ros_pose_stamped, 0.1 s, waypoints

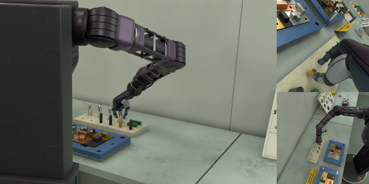R 499 -150 891, 0 0 -100, 13 99 0, 10, tips 13 23 104, 13 56 105, 5 37 62, -8 34 55, -18 33 50. Base. Camera -949 -392 1371, 96 11 -25, 13 -99 3
pose: {position: {x: 0.4994, y: -0.1503, z: 0.8915}, orientation: {x: 0.067, y: 0.998, z: 0.000, w: 0.001}}
gripper: {position: 0.0103}
thumb: {thumb_x: 0.0126, thumb_y: 0.0233, thumb_z: 0.1044}
index: {index_x: 0.0130, index_y: 0.0558, index_z: 0.1054}
middle: {middle_x: 0.0055, middle_y: 0.0366, middle_z: 0.0620}
ring: {ring_x: -0.0083, ring_y: 0.0339, ring_z: 0.0552}
little: {little_x: -0.0179, little_y: 0.0326, little_z: 0.0496}
base: {forward: 0.0000, left: 0.0000, turn_left: 0.000}

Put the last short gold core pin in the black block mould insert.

pose: {position: {x: 0.4988, y: -0.1508, z: 0.8735}, orientation: {x: 0.061, y: 0.998, z: 0.001, w: 0.000}}
gripper: {position: 0.0093}
thumb: {thumb_x: 0.0128, thumb_y: 0.0240, thumb_z: 0.1043}
index: {index_x: 0.0121, index_y: 0.0551, index_z: 0.1053}
middle: {middle_x: 0.0057, middle_y: 0.0368, middle_z: 0.0605}
ring: {ring_x: -0.0084, ring_y: 0.0338, ring_z: 0.0552}
little: {little_x: -0.0173, little_y: 0.0322, little_z: 0.0494}
base: {forward: 0.0000, left: 0.0001, turn_left: 0.000}
